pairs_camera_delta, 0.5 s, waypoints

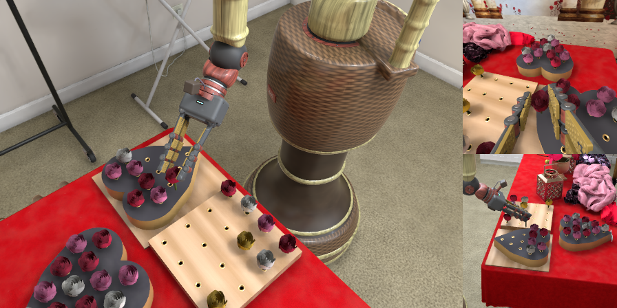R -122 31 774, -42 91 -4, -86 -38 33, 30. Camera 747, 0 -65 -76

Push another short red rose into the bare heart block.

position x=-20 y=-15 z=+25 rotation rx=+0.2 ry=+0.7 rz=+1.4 grip=-3
